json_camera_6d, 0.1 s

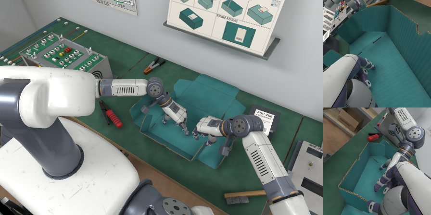R 151 124 921, -7 57 82, -81 -51 29, 12, tips 15 28 124, 15 66 125, 7 44 74, -9 40 66, -21 39 60. L 65 93 1092, 7 64 76, -83 -38 40, 73, tips 15 15 122, 15 -103 124, 6 -43 75, -10 -40 66, -22 -39 60. Base. Camera 913, -5 -64 -77
{"right": {"position": [0.151, 0.124, 0.921], "rotation": [-0.582, 0.644, -0.496, -0.810, -0.510, 0.289], "gripper": 0.012, "thumb": [0.015, 0.028, 0.124], "index": [0.015, 0.066, 0.125], "middle": [0.007, 0.044, 0.074], "ring": [-0.009, 0.040, 0.066], "little": [-0.021, 0.039, 0.060]}, "left": {"position": [0.065, 0.093, 1.092], "rotation": [-0.547, 0.664, -0.510, -0.834, -0.384, 0.396], "gripper": 0.073, "thumb": [0.015, 0.015, 0.122], "index": [0.015, -0.103, 0.124], "middle": [0.006, -0.043, 0.075], "ring": [-0.010, -0.040, 0.066], "little": [-0.022, -0.039, 0.060]}, "base": [0.000, 0.000, 0.000]}

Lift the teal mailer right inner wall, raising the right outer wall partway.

{"right": {"position": [0.204, 0.127, 0.916], "rotation": [-0.589, 0.640, -0.494, -0.806, -0.507, 0.304], "gripper": 0.013, "thumb": [0.015, 0.027, 0.124], "index": [0.015, 0.067, 0.125], "middle": [0.007, 0.043, 0.075], "ring": [-0.009, 0.040, 0.066], "little": [-0.021, 0.039, 0.060]}, "left": {"position": [0.063, 0.100, 1.103], "rotation": [-0.549, 0.658, -0.515, -0.834, -0.395, 0.385], "gripper": 0.058, "thumb": [0.012, 0.006, 0.124], "index": [0.016, -0.091, 0.127], "middle": [0.006, -0.043, 0.074], "ring": [-0.010, -0.040, 0.066], "little": [-0.021, -0.039, 0.060]}, "base": [0.000, 0.000, 0.000]}
